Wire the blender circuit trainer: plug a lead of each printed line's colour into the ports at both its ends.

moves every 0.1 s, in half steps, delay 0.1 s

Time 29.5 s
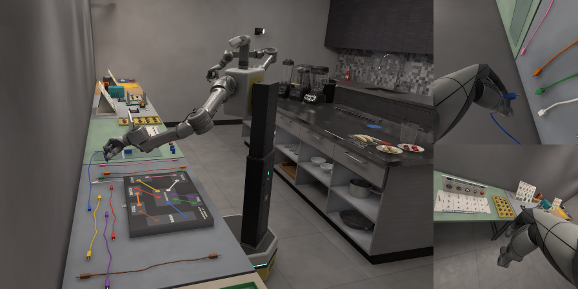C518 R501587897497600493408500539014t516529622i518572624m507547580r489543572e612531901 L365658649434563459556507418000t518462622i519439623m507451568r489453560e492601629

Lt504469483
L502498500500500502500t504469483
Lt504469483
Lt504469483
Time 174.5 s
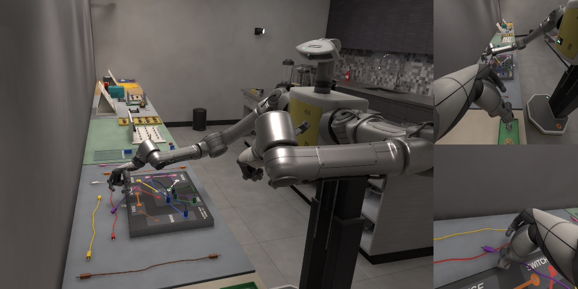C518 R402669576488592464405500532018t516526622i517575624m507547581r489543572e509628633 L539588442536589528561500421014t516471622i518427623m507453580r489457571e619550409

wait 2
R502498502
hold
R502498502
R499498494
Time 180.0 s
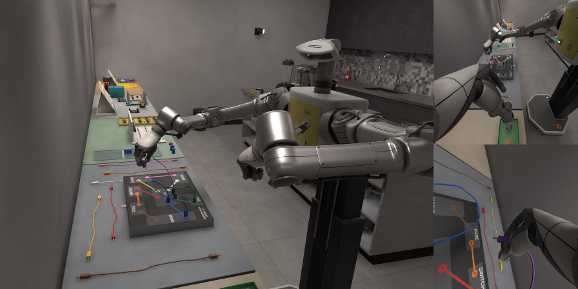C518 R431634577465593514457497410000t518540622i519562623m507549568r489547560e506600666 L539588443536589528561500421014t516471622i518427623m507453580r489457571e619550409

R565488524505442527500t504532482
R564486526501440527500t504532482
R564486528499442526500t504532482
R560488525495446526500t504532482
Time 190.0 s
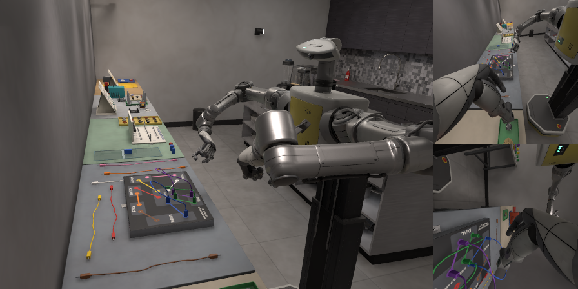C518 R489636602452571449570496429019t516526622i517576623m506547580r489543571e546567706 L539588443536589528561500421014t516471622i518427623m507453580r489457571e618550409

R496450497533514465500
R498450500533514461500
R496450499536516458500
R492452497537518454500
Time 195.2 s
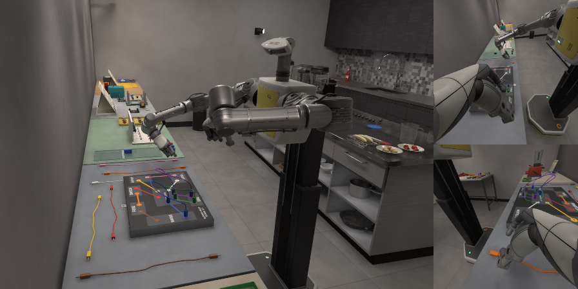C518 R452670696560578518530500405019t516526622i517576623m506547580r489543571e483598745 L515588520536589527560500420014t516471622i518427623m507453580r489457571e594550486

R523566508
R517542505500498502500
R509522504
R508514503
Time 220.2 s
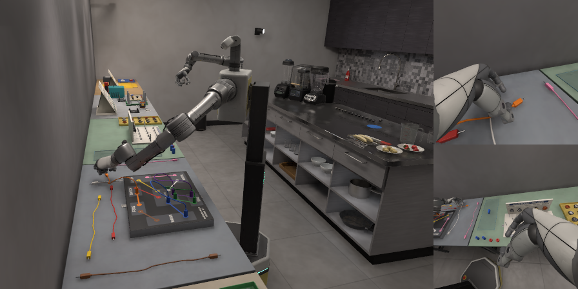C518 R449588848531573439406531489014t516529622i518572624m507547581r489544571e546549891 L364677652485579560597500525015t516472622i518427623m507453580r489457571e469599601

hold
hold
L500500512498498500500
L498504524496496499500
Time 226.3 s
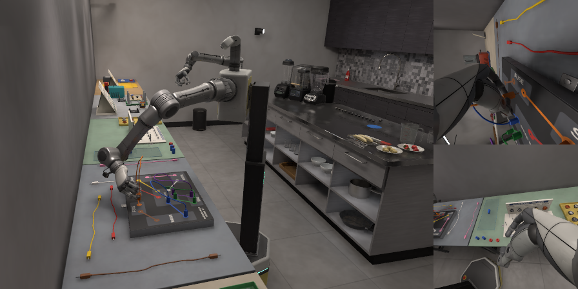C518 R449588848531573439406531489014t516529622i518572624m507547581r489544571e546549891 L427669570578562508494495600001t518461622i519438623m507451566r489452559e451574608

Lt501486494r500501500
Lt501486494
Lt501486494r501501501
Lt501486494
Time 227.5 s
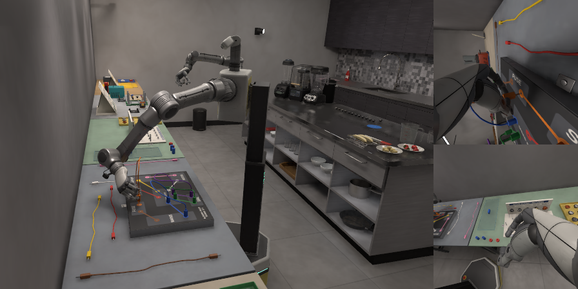C518 R449588848531573439406531489014t516529622i518572624m507547581r489543571e546549891 L427671570578562508494495600001t518461621i521438623m507451567r489453560e450576609

L504506501t501486495
L504506501t501486495
L502506500t501486494
L502504500t501486494
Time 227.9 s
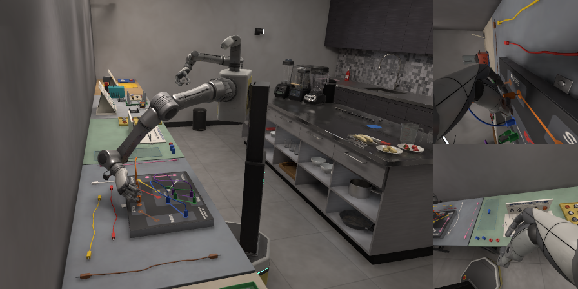C518 R449588848531573439406531489014t516529622i518572624m507547581r489544571e546549891 L427672570578562508494496600001t518461622i520438623m507451567r489453560e450577609

L502504500
Lt502484494i502516491
L502502500t502481492i502519489
Lt502478490i501523486
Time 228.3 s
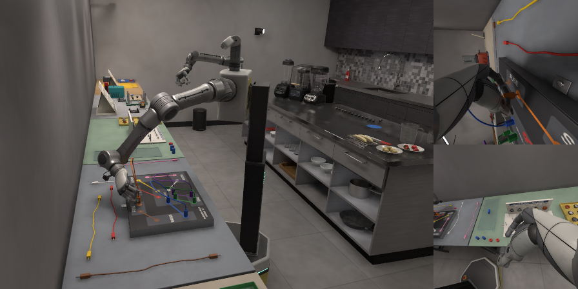C518 R449588848531573439406531489014t516529622i518572624m507547581r489544571e546549891 L427672570578562507494496600000t518461621i525438623m507451567r489453560e450578610

Lt503475488i498525484
Lt503471485i503529479
Lt504468483i505531477
Lt504470484i506529479
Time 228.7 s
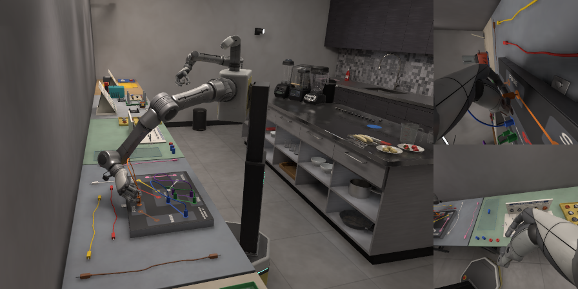C518 R449588848531573439406531489014t516529622i518572624m507547581r489544571e546549891 L427673570578562507494496600000t518461621i520438623m507451567r489453560e450578610

L506504499t503475488i505525484m500500498r500499498
L508512501t502480491i504521488m500499497
L508516501t501483493i503517491m500500498
L508518501t502480492i504520489m500500501
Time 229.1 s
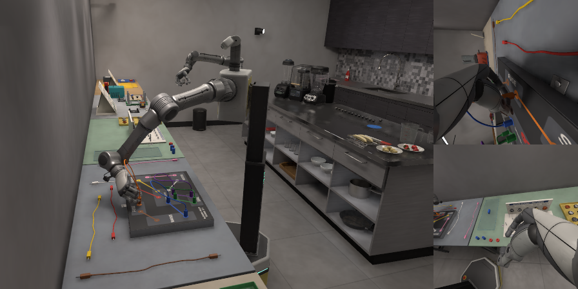C518 R449588848531573439406531489014t516529622i518572624m507547581r489543571e546549891 L427674570578562507494496600001t518461622i519438623m507450565r489453559e450579610

L510518502t502477490i504523486m500501502r500500501
L509522504t503474488i502525484
L510520502t504471485i505528481
Lt504467482i506530479m500500501
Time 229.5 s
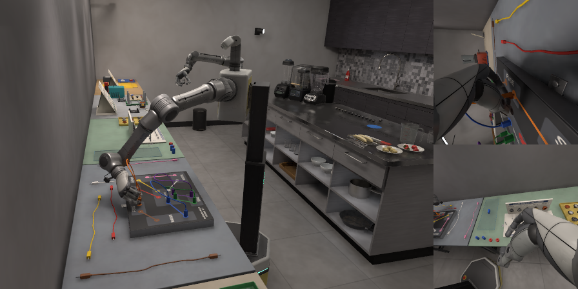C518 R449588849531573439406531489014t516529622i518572624m507547581r489544571e546549891 L428676570578563507494496600000t518461622i519438622m507451567r489453559e450580610

Lt504468483
Lt504468483
Lt504468483
Lt504468483
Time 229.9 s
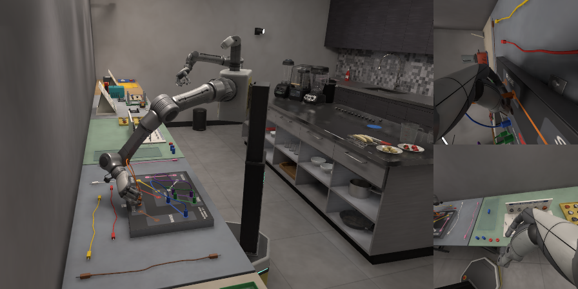C518 R449588849531573439406531489014t516529622i518572624m507547581r489544571e546549891 L428676570577563507494496600000t518461621i519438622m507451568r489453560e450580610

L510518502t504468483
L512520502t504468483
L512522500t504468483
L512522500t504468483
L512522500t504468483i506529480
Lt504468484
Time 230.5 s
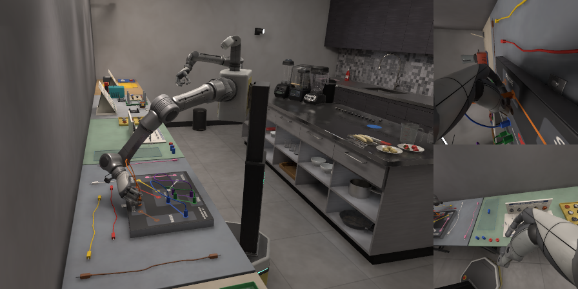C518 R449588849531573439406531489014t516529622i518572624m507547581r489544571e546549891 L428676570577563507494496600000t518461621i519438622m507451568r489453560e450581610

Lt504468484
Lt504468484
Lt504468484
Lt504468484
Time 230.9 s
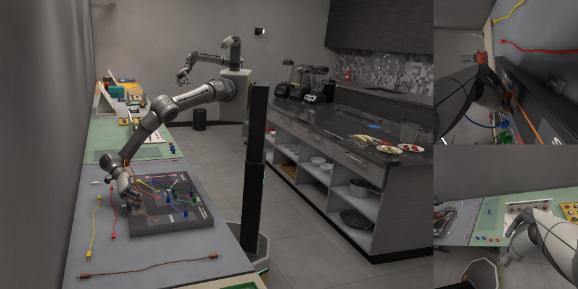C518 R449588849531573439406531489014t516529622i518572624m507547581r489544571e546549891 L428677570577563507494496600000t518461621i519438621m507451568r489453560e450581610

Lt504468484
Lt504468484
Lt504468484
Lt504468484
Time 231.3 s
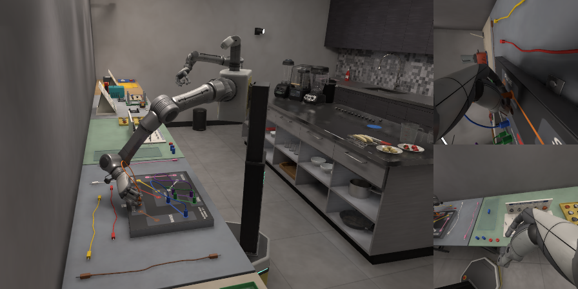C518 R449588849531573439406531489014t516529622i518572624m507547581r489544571e546549891 L428677570577563507494496600000t518461621i519438621m507451568r489453560e450581610

Lt504471486i506527483
L508508499t501486495i502513494
L504500499t500501500i500501500
L504496499i500499500
L504494499
L504484499t500499500i500499500
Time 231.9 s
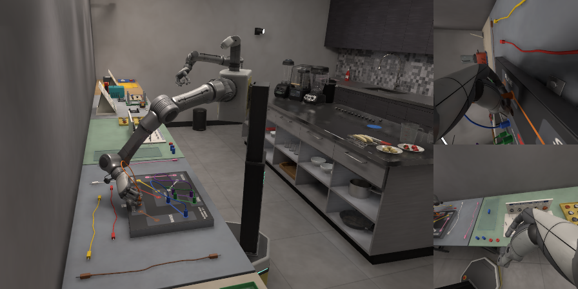C518 R449588848531573439406531489014t516529622i518572624m507547581r489544571e546549891 L428677570578562508494495600003t517464621i519438622m507451568r489453560e450580610

L502470500t500501500i500498500
L500466500i500498500
L500472500t500501499i500498500
L500484500t500501500m500501503r500501503
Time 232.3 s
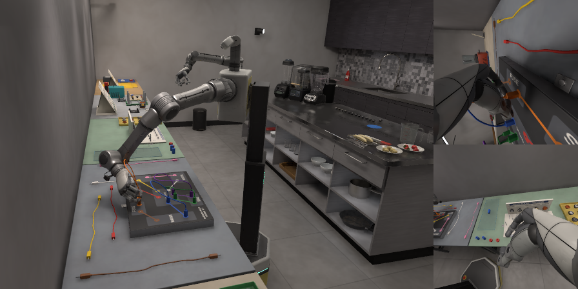C518 R449588848531573439406531489014t516529622i518572624m507547581r489544571e546549891 L428672570578562507494496600005t517465621i519436622m507451568r489453560e451577608

L500492500t499502500i499498501m500501506r500503506
Lt499502501i499497501m500501506r500503508
Li499497501m500500507r501503507
Li500498501m500500503r500501506
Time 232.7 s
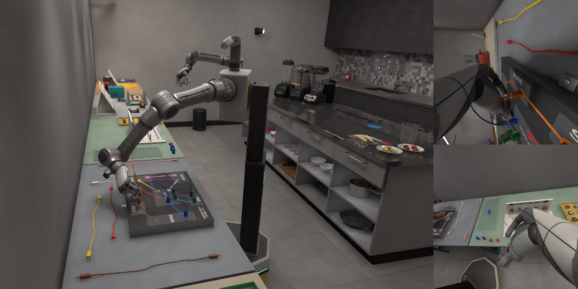C518 R449588848531573439406531489014t516529622i518572624m507547581r489544571e546549891 L428670570578562508494496600007t517466621i518433623m507452573r489455565e451575608

Lt500499501i500501501m500501506
Lt500496501i500504501r500500502
Li500505500
Lt501495500i501505500
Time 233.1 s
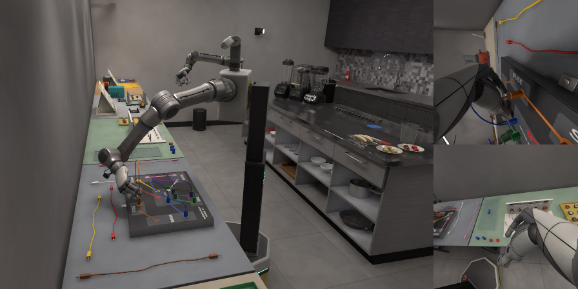C518 R449588848531573439406531489014t516529622i518572624m507547581r489544571e546549891 L428670570578562508494496600005t517465623i518433624m507454580r489457571e451575608

Lt501494500i501506500
Lt501494500
Lt501494500i500505500
Lt501494500i500506500
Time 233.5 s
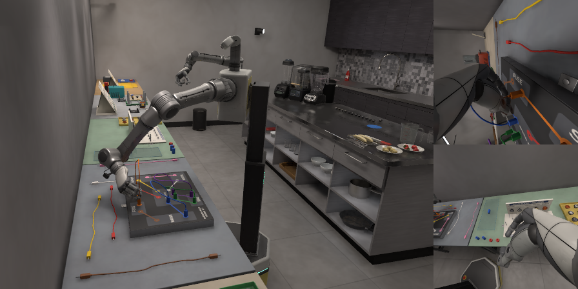C518 R449588848531573439406531489014t516529622i518572624m507547581r489544571e546549891 L428670570578562508494496600000t518459623i519439624m507454580r489457571e451575608

Lt501494499
Lt501493499i501506498
Lt501488495i502511494m500499499
L504502499t503475487i505523485m500500497r500500497
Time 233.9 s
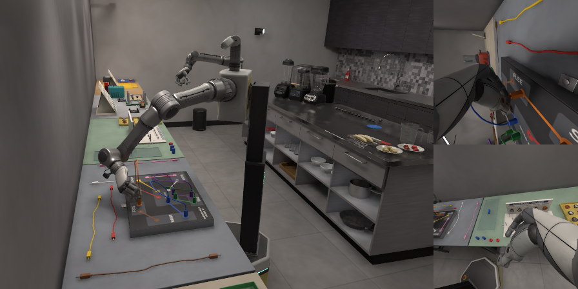C518 R449588848531573439406531489014t516529622i518572624m507547581r489544571e546549891 L427670570578562508494496600000t518457624i519441625m507454580r489457571e451575608

L504506499t505465477i508532474m500500496
L504512501t505464476i508532473r500500497
L504516501t505467478i508530475m500500497r500500497
L504520501t505467480i507528477m500500497r500500497
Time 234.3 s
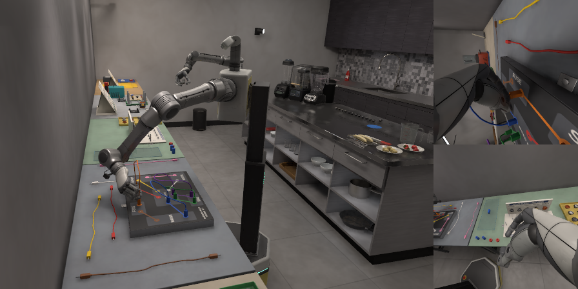C518 R449588849531573439406531489014t516529622i518572624m507547581r489544571e546549891 L428671570578562507494496600000t519454621i520446622m507453576r489457568e451576608

L504522501t505467480i507528478m500500497r500500497
L504522501t505467481m500500497r500499497
Lt505466481m500500497r500499497
Lt505466481m500500497r500499497
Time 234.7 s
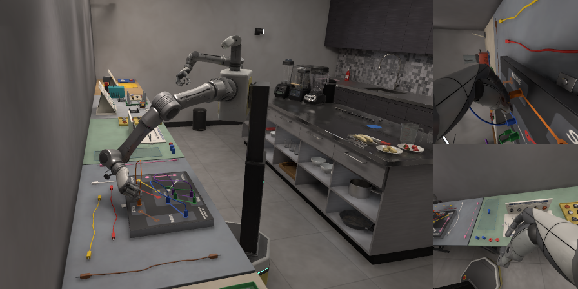C518 R450588849531573439405531489014t516529622i518572624m507547581r489543571e545549891 L428671570578563507494497600000t519455620i520446621m507453573r489456565e451577609

Lt505466481m500500497
Lt505466481m500499497r500499498
L504516499t505466481
L504508499t505466481m500499499r500498499e495496503
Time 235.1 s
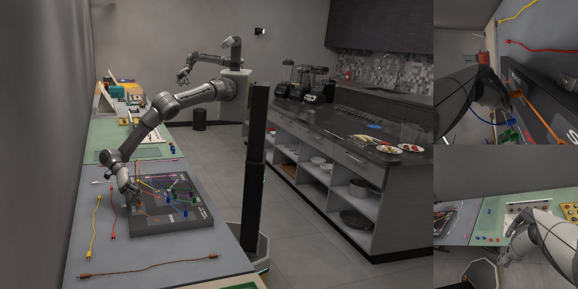C518 R450588849531573439406531489014t516529622i518572624m507547581r489544571e545549891 L428671570577563507494496600000t519455620i520446621m507453569r489455562e451577609

L505502497t505466481m500499499
L505498497t505466481
L504496499t505466480
Lt505466480
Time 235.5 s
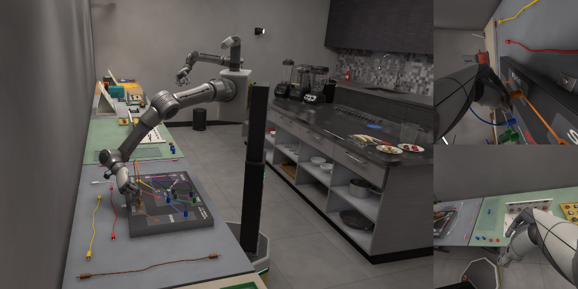C518 R449588848531573439406531489014t516529622i518572624m507547581r489544571e545549891 L428671570578563507494496600000t519454621i520446622m507451568r489453561e451576608

Lt505466480
Lt504471484i506524482r500500499
Lt503475487i505521486m500499498r500499498
Lt502480490i504517489m499500500r500500499
Lt500495496i501503496m500502504r500502505
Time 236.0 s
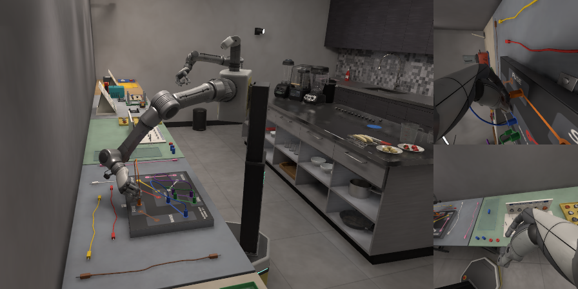C518 R449588848531573439406531489014t516529622i518572624m507547581r489544571e546549891 L428671570578562508494496600000t519455622i520445622m507451566r489453559e451575608

Lt498511500i498488501m499501509r500503510
Lt498515500i498483501m500501509r500502507
Lt497517501i497482502r500501506
Lt498510501i499491501r500501504
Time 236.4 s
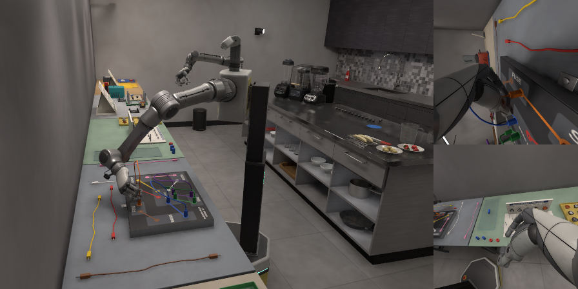C518 R449588848531573439406531489014t516529622i518572624m507547581r489544571e546549891 L428671570578562508494496600002t518463621i519436623m507452574r489456567e451575608

Lt500503500i500498500m500500502
Lt500499500m500500504
L502498500
Li500501500
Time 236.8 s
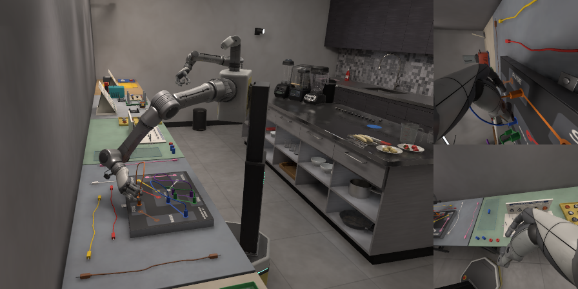C518 R449588848531573439406531489014t516529622i518572624m507547581r489544571e546549891 L428671570578562508494496600014t516471622i518427623m507453579r489457571e451575608

hold
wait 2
L500506500
L500516500
L500520500
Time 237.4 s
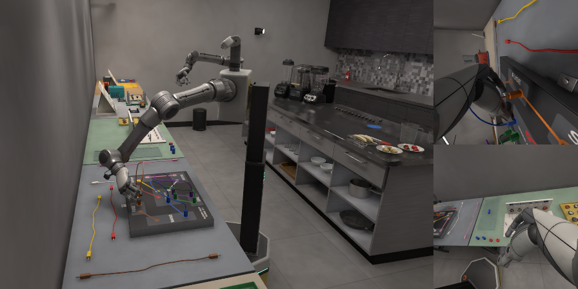C518 R449588848531573439406531489014t516529622i518572624m507547581r489544571e546549891 L428672570578562508494495600014t516471622i518428624m507453580r489457571e451576608

L500518500
L500512502
hold
hold
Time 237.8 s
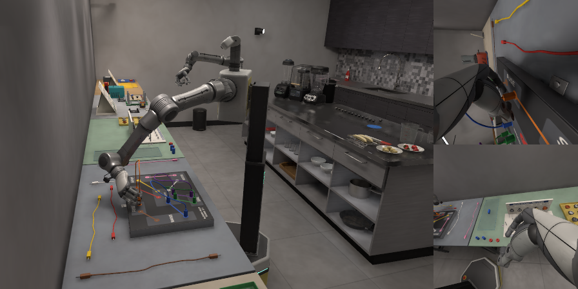C518 R449588848531573439406531489014t516529622i518572624m507547581r489544571e546549891 L428675570578562508494495600014t516471622i518428624m507453580r489457571e450579610

hold
Li500501500
Lt500496500i500504500
Li500505500
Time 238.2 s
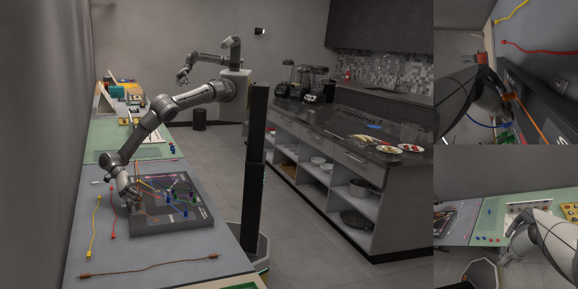C518 R449588848531573439406531489014t516529622i518572624m507547581r489544571e546549891 L428675570578562508494496600013t516470622i518429624m507453580r489457571e450579610

Lt501496500
Lt501496500i501505500
Lt501496500i501505500
Lt501496500i501505500
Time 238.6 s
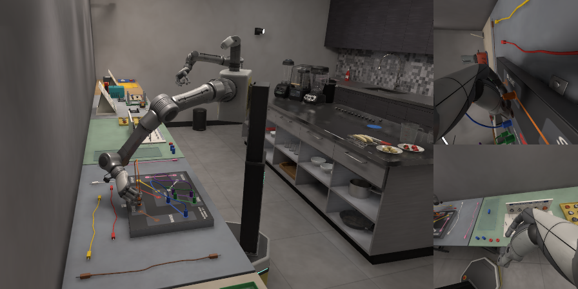C518 R449588848531573439406531489014t516529622i518572624m507547581r489544571e546549891 L428675570578562508494496600006t517465622i518434624m507453580r489457571e450579610

Lt500496500i500505500
Lt500501500i500505500
L502498498t501490497i502510495m500500499r500500499
Lt503477490i505522486m500500497r500500497
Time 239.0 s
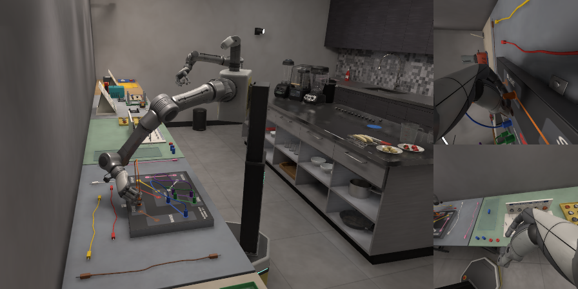C518 R449588848531573439406531489014t516529622i518572624m507547581r489544571e546549891 L428675570578562508494496600002t517464622i519438625m507453580r489457571e450579610

Lt504465482i507530476m500500496
Lt505466482i507530477r500500497
Lt504467483m500500497r500500497
Lt504467483i507529478m500500497r500500497
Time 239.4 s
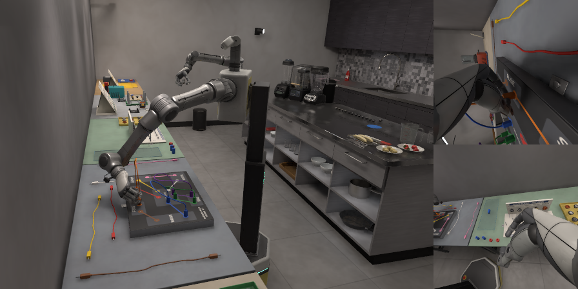C518 R449588848531573439406531489014t516529622i518572624m507547581r489544571e546549891 L428675570578562508494496600000t518462622i519439623m507453576r489457568e450580610

Lt504467483m500500497r500500497
Lt504467483m500500497r500499497
L502496500t504467483m500500497r500499497
Lt504467483m500500497r500499497
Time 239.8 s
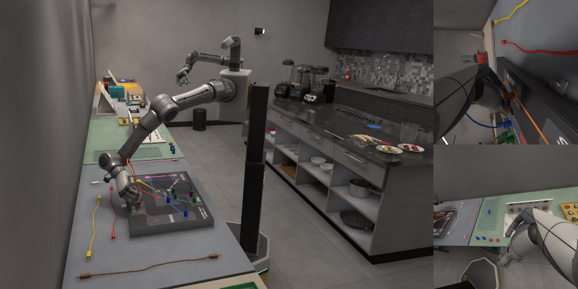C518 R449588848531573439406531489014t516529622i518572624m507547581r489544571e546549891 L428675570578562508494496600000t518461622i519439623m507453573r489456564e450580610

Lt504467483i507530478m500500497
Lt504467482m500499497r500499498
Lt504467482
Lt504467482r500498499
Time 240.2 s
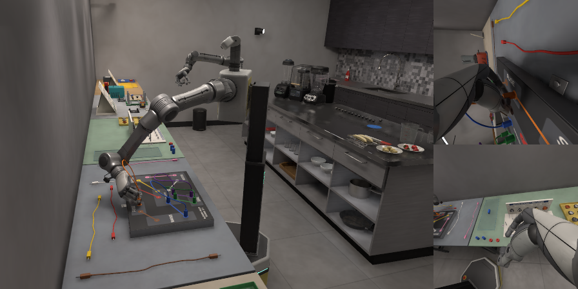C518 R449588848531573439406531489014t516529622i518572624m507547581r489544571e546549891 L428675570578562508494495600000t518461622i519439623m507452569r489455561e450579610

Lt504467482
Lt504467482
L502490500t504467482
L502484500t504467482
L502476500t504467482
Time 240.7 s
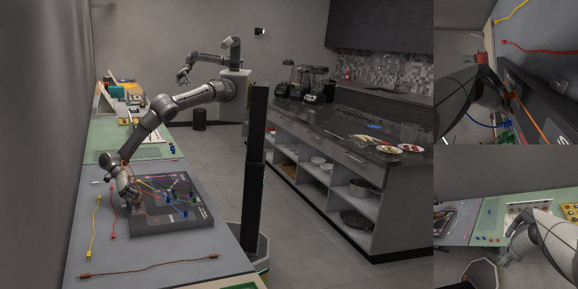C518 R449588848531573439406531489014t516529622i518572624m507547581r489544571e546549891 L428675570578562508494495600000t518461622i519439623m507452568r489453560e450579610

L502468500t504467482
L502466500t504467482
L502474500t504467482
L502484502t504467482
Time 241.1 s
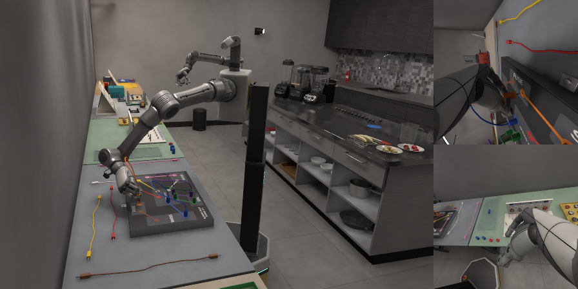C518 R449588848531573439406531489014t516529622i518572624m507547581r489544571e546549891 L428669570578562507494496600000t518461622i519439623m507452568r489453560e451575608

L500492502t504467482
L500496500t504467482
Lt504467482
L504496501t504467482
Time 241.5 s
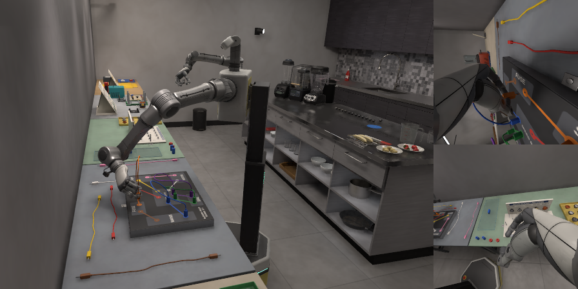C518 R449588848531573439406531489014t516529622i518572624m507547581r489544571e546549891 L427668570578562508494496600000t518461622i519439623m507452568r489453560e452574608

Lt504467482
Lt504467482
L502498500500504500500t504467482
L502498502500512500500t504467482
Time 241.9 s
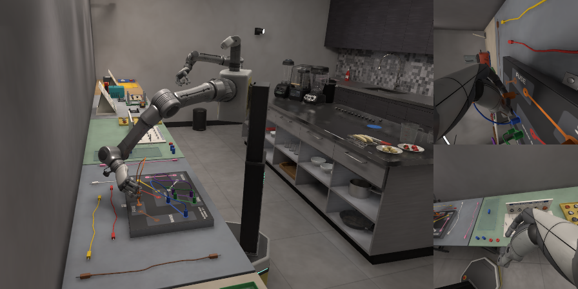C518 R449588848531573439406531489014t516529622i518572624m507547581r489544571e546549891 L428668570578562507494496600000t518461622i519439623m507452568r489453560e452573607

L501498504500524500500t504467482
L501498504500534500500t504467482
L501498504500542500500t504467482e512476488
L501500504500544502500t504467482
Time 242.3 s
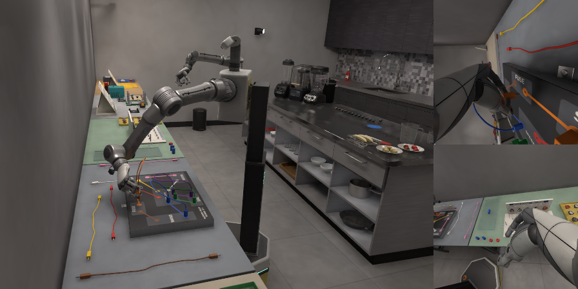C518 R449588848531573439406531489014t516529622i518572624m507547581r489544571e546549891 L427668570578562492514496599000t518461622i519439623m507452568r489453560e454570605

L501504504500536502500t504467482
L502508500500524500500t504467482
L502508500500514500500t504467482
Lt504467482
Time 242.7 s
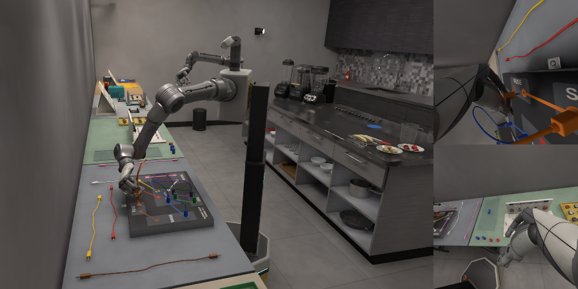C518 R449588848531573439406531489014t516529622i518572624m507547581r489544571e546549891 L427669570574562473538496593000t518461622i519439623m507452568r489453560e458567603

Lt504467482
Lt504467482
Lt504467482
Lt504467482
Lt504467482
L504504499498500502500t504467482
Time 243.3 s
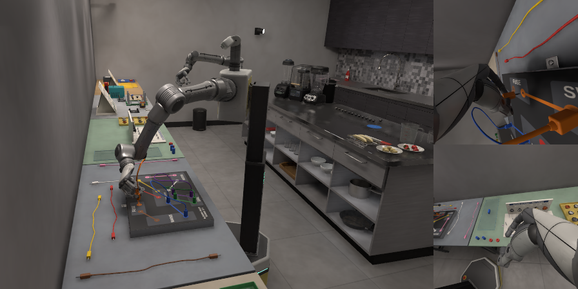C518 R449588848531573439406531489014t516529622i518572624m507547581r489544571e546549891 L427669570573562473538496592000t518461622i519439623m507452568r489453560e458567603

L504510499496500501500t504467482
L500510498496500501500t504467482
L496506497t504467482
L499502492t504467482
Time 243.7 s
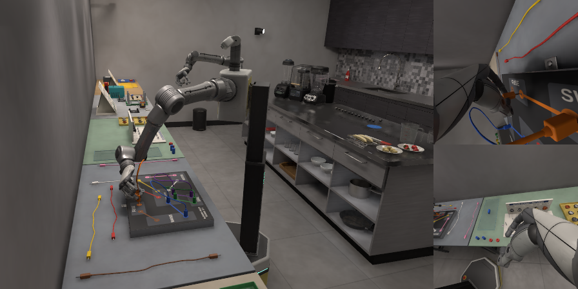C518 R449588848531573439406531489014t516529622i518572624m507547581r489544571e546549891 L427671569573562471538499593000t518461622i519439623m507452568r489453560e457568603

L506500489t504467482
L516498491t504467482
L522498500t504467482
L518498513t504467482
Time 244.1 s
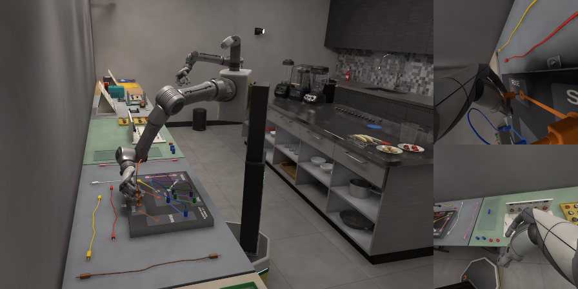C518 R449588848531573439406531489014t516529622i518572624m507547581r489544571e546549891 L428671567573562471538499593000t518461622i519439623m507452568r489453560e458569603

L510498522t504467482
L496498524t504467482
L484498520t504467482
L479498506t504467482
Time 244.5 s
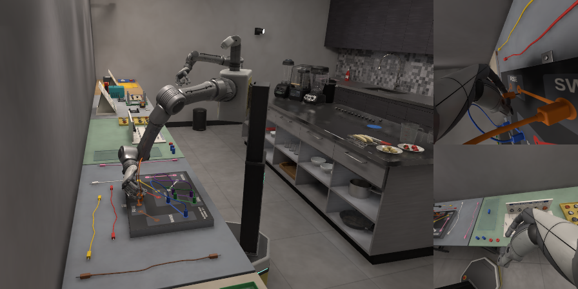C518 R449588848531573439406531489014t516529622i518572624m507547581r489544571e546549891 L429671572573562471538499593000t518461622i519439623m507452568r489453560e458568603

L479498494t504467482
L485498483t504467482e486506510
L496498475t504467482e493502505
L509498475t504467482
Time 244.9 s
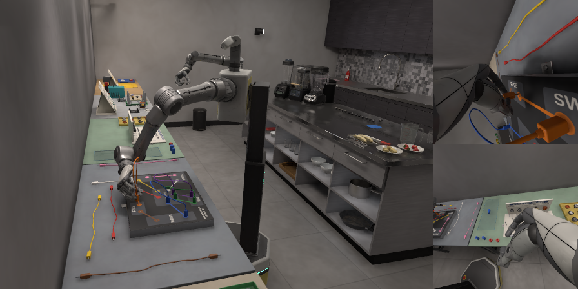C518 R449588848531573439406531489014t516529622i518572624m507547581r489544571e546549891 L425671570573562471538499593000t518461622i519439623m507452568r489453560e455569604

L519498483t504467482
L527498495t504467482
L525498507t504467482
L506498513t504467482
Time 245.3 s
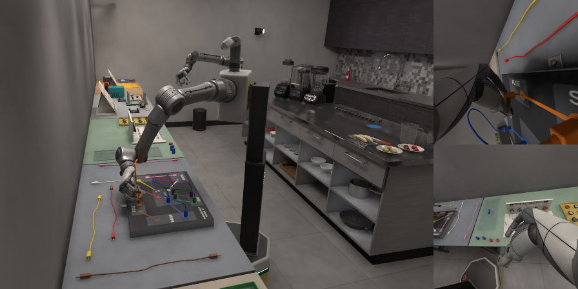C518 R449588848531573439406531489014t516529622i518572624m507547581r489544571e546550891 L429671567573562471538499593000t518461622i519439623m507452568r489453560e458568603

L491498515t504467482
L490496510t504467482
Lt504467482
L502500500t504467482
